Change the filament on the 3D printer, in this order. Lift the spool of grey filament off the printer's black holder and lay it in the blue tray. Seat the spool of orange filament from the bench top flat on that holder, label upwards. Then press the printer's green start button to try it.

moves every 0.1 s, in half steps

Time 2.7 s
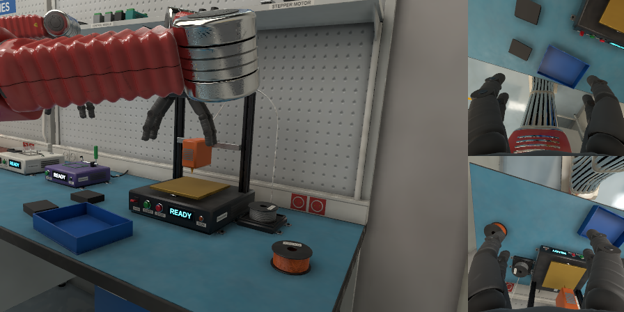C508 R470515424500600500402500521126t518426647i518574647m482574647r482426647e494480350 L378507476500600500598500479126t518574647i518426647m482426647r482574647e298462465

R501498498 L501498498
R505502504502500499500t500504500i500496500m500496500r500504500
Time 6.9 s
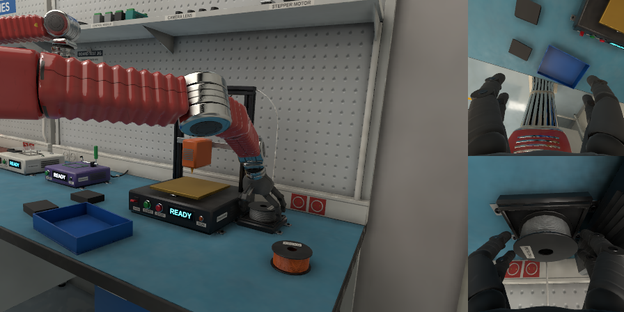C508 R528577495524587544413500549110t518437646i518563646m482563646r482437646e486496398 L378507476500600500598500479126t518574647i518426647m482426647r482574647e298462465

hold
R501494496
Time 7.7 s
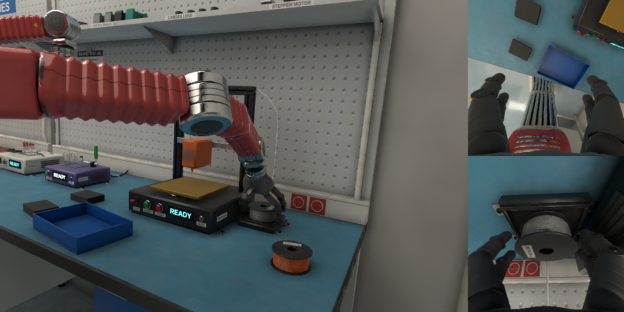C508 R528577495524587544413500549108t518438646i518562646m482562646r482438646e486496397 L378507476500600500598500479126t518574647i518426647m482426647r482574647e298462465

Ri500495500m500495500r500505500
Ri500494500m500494500r500506500
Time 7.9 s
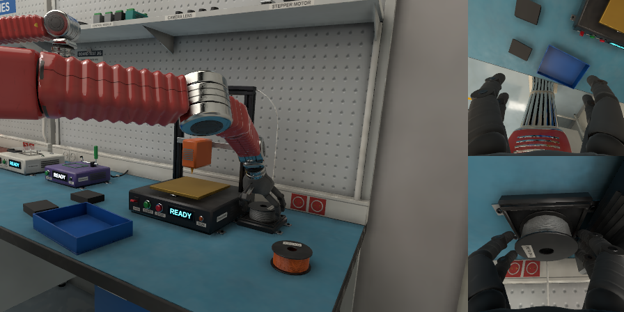C508 R528577495524587544413500549101t518442646i518559646m482559646r482441646e486496397 L378507476500600500598500479126t518574647i518426647m482426647r482574647e298462465

Rt500502500i500494500m500494500r500506500
Ri500494500m500494500r500506500
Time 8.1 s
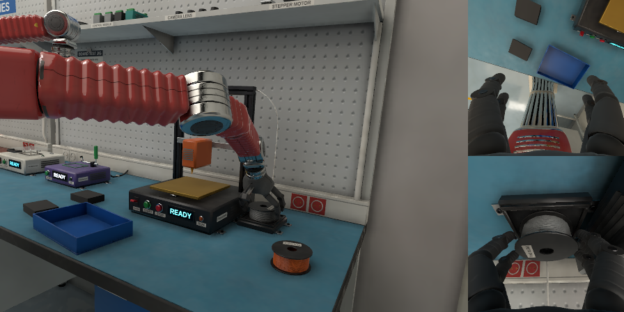C508 R528577495524587544413500549096t518443646i518555646m482556646r482445646e486496397 L378507476500600500598500479126t518574647i518426647m482426647r482574647e298462465

Rt500502500i500494500m500494500r500506500
Rt500503500i500494500m500499500r500501500
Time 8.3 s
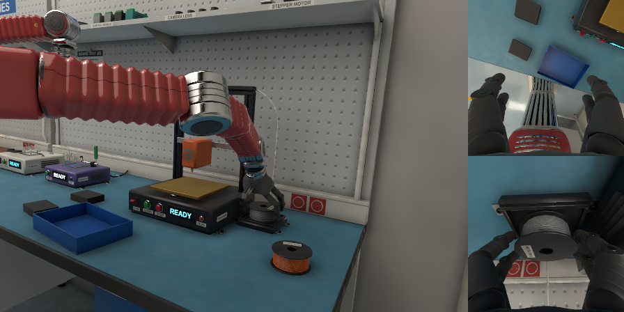C508 R528577495524587544413500549093t518444646i518553646m482554646r482445646e486496397 L378507476500600500598500479126t518574647i518426647m482426647r482574647e298462465

Rt500504500i500499500
R501496498t500504500
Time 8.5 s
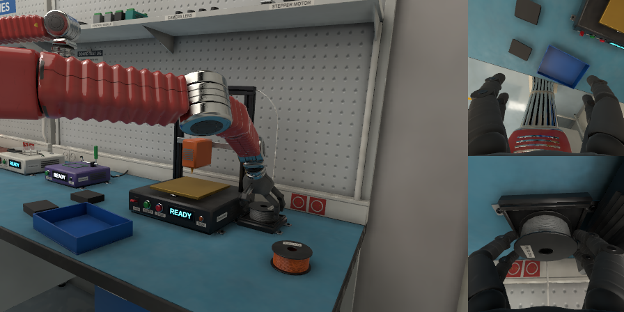C508 R528577495524587544413500549091t518446646i518553646m482555646r482445646e486496397 L378507476500600500598500479126t518574647i518426647m482426647r482574647e298462465

Rt500499500i500498500m500498500
Rt500510501i500481500m500481501r500518501
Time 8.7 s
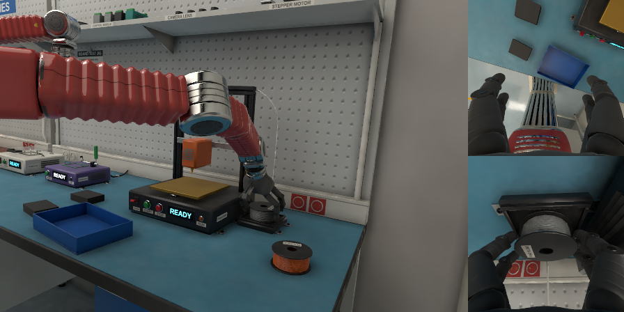C508 R528577495524587544413500549091t518446646i518553646m482555646r482445646e486496397 L378507476500600500598500479126t518574647i518426647m482426647r482574647e298462465

Rt500522499i500464496m500465497r500535497
Rt500532497i500454491m500454492r500547492
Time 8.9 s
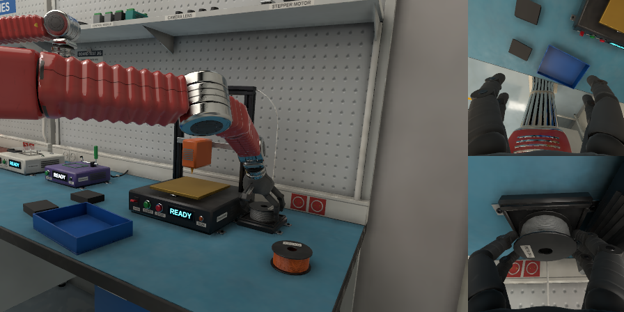C508 R528577495524587544413500549087t519447647i518550646m482552647r482446646e486496397 L378507476500600500598500479126t518574647i518426647m482426647r482574647e298462465

R501494498m500456492r500547492
R499484498
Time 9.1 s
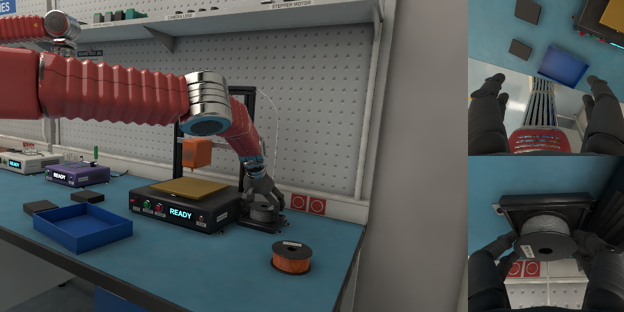C508 R528577495524587543413500549086t519448647i518550646m482551647r482447646e486496398 L378507476500600500598500479126t518574647i518426647m482426647r482574647e298462465

R497468497
R497452495
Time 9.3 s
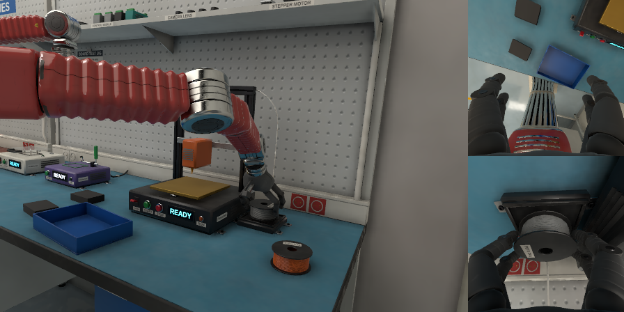C508 R528574494524587544413500549086t519448647i518550646m482551647r482447646e486495397 L378507476500600500598500479126t518574647i518426647m482426647r482574647e298462465

R496444493
R497450495
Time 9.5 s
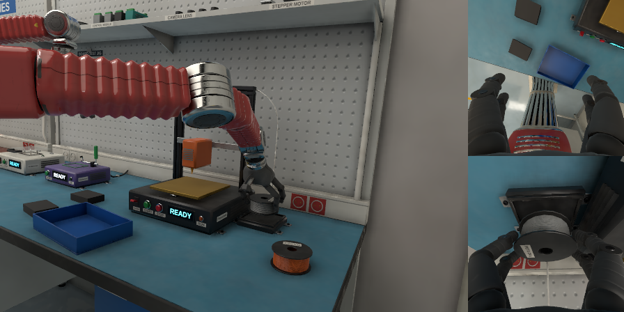C508 R528568494524587544413500549086t519448647i518550646m482551647r482447646e487492395 L378507476500600500598500479126t518574647i518426647m482426647r482574647e298462465

R499464498
R499480498
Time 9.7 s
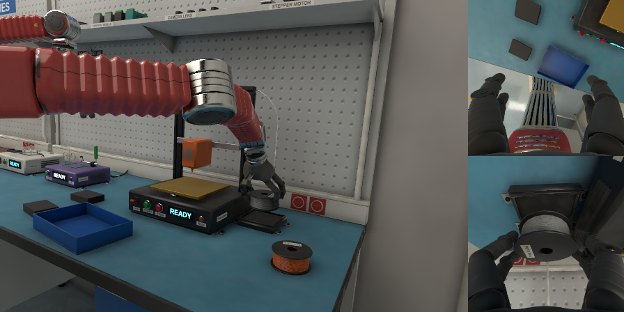C508 R528566494524587544413500549086t519448647i518550646m482551647r482447646e488491394 L378507476500600500598500479126t518574647i518426647m482426647r482574647e298462465

hold
hold
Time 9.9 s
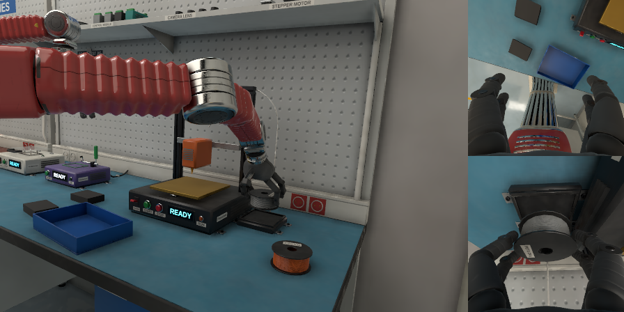C508 R528565494524587544413500549086t519448647i518550646m482551647r482447646e488490393 L378507476500600500598500479126t518574647i518426647m482426647r482574647e298462465

hold
R488488490
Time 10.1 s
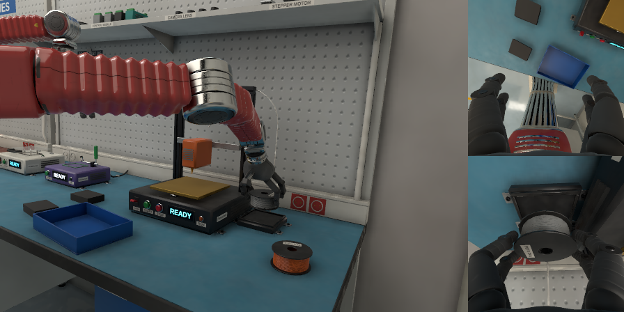C508 R528565494524587544413500549086t519448647i518550646m482551647r482447646e488490393 L378507476500600500598500479126t518574647i518426647m482426647r482574647e298462465

R475480478500498500500e513478470
R457466462500496500500
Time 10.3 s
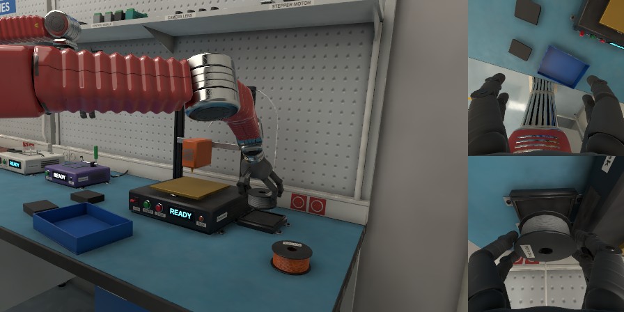C508 R525564491524587544412500548086t519448647i518550646m482551647r482447646e489488391 L378507476500600500598500479126t518574647i518426647m482426647r482574647e298462465

R439458451500494500500
R426452441500492500500e526494418
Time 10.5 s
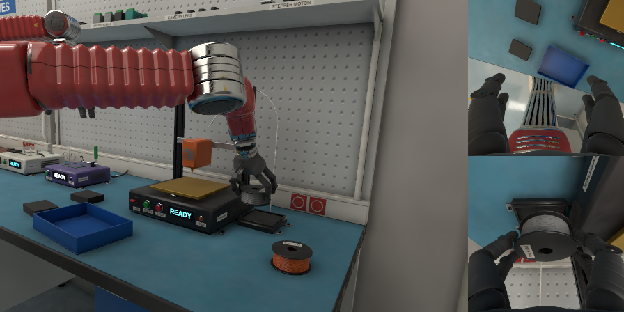C508 R518560486523587544411500546086t519448647i518550646m482551647r482447646e491485384 L378507476500600500598500479126t518574647i518426647m482426647r482574647e298462465

R422452440500492500500
R415454442500490500500
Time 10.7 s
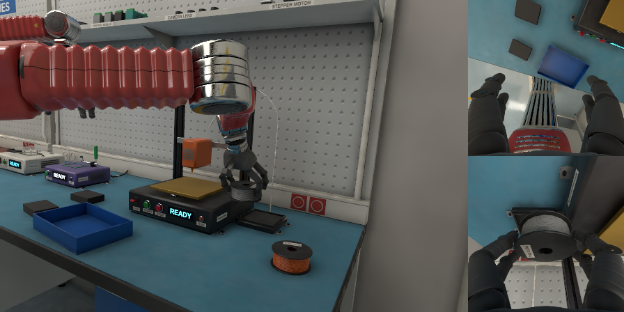C508 R510555480522587545410500543086t519448647i518550646m482551647r482447646e493486375 L378507476500600500598500479126t518574647i518426647m482426647r482574647e298462465

R410458445500490500500
R404464449500490500500
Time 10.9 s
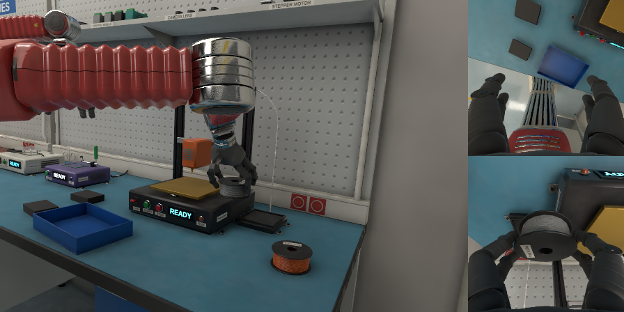C508 R501552475521586546408501540086t519448647i518550646m482551647r482447646e495486368 L378507476500600500598500479126t518574647i518426647m482426647r482574647e298462465

R401470453499490502500
R398476458499490502500
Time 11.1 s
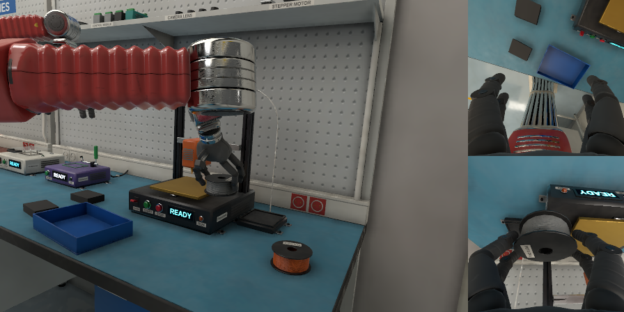C508 R490549470519587546407500537086t519448647i518550646m482551647r482447646e495487364 L378507476500600500598500479126t518574647i518426647m482426647r482574647e298462465

R395482461499490502500
R395488467500490500500
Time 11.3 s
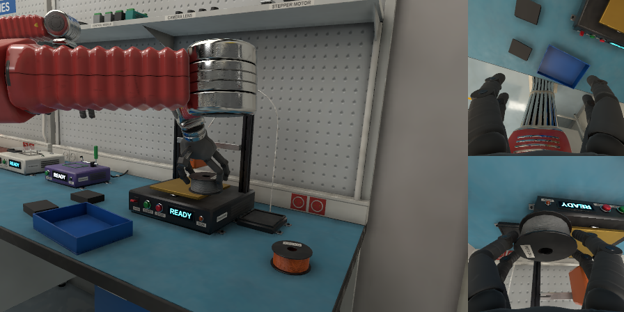C508 R480548466517586547406500534086t519448647i518550646m482551647r482447646e495488361 L378507476500600500598500479126t518574647i518426647m482426647r482574647e298462465

R394494471500490500500e497490510
R392500477500490500500
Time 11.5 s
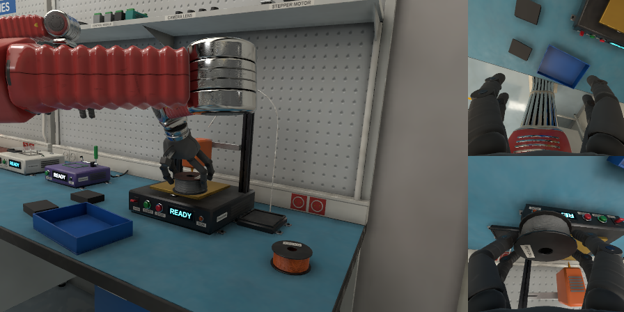C508 R469548464516586548405500531086t519448647i518550646m482551647r482447646e495487362 L378507476500600500598500479126t518574647i518426647m482426647r482574647e298462465

R391504481500490500500
R388512484499488502500
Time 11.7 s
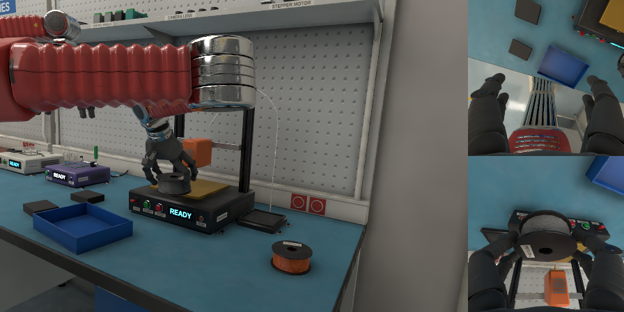C508 R457549462514586548404501527086t519448647i518550646m482551647r482447646e495486365 L378507476500600500598500479126t518574647i518426647m482426647r482574647e298462465

R393514490499490502500e491484560
R393516494500490500500e484484577
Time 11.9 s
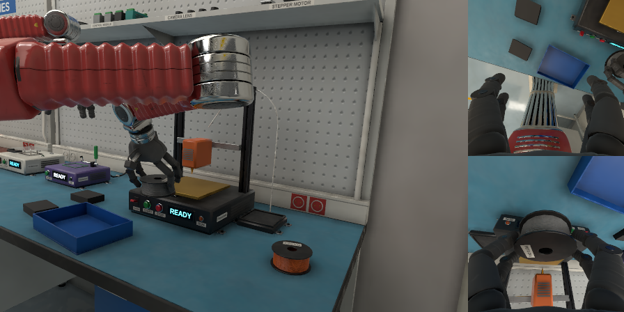C508 R446551461512586549403500524086t519448647i518550646m482551647r482447646e494484371 L378507476500600500598500479126t518574647i518426647m482426647r482574647e298462465

R395516495500490500500e481496580
R406516493499490502500e479506573
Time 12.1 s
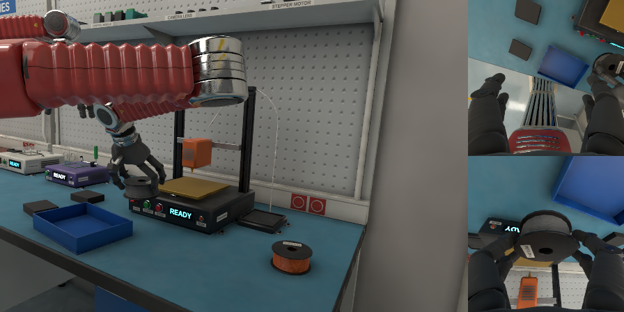C508 R435553461511587549402500521086t519448647i518550646m482551647r482447646e492483380 L378507476500600500598500479126t518574647i518426647m482426647r482574647e298462465

R427512493499494502500e483510558
R437508496500494500500e484528554
